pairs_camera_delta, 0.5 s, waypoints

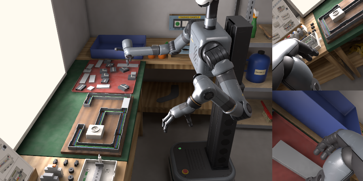R -62 -235 2211, 3 84 55, 13 -55 83, 51, tips 17 13 124, 27 80 125, 6 80 124, -13 40 67. L 192 159 1249, 4 84 54, 100 -5 0, 96, tips 17 13 122, 29 -106 123, 6 -107 125, -18 -107 121. Base. Camera 1839, -4 -84 -54

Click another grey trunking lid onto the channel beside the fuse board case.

R: position x=+10 y=+17 z=+11 rotation rx=-0.3 ry=+0.3 rz=-0.4 grip=+1 thumb thumb_x=+0 thumb_y=+0 thumb_z=+0 index index_x=+0 index_y=+0 index_z=+0 ring ring_x=+0 ring_y=+0 ring_z=+0 | L: position x=+0 y=+0 z=+0 | base forward=+0 left=+0 turn_left=+0.0
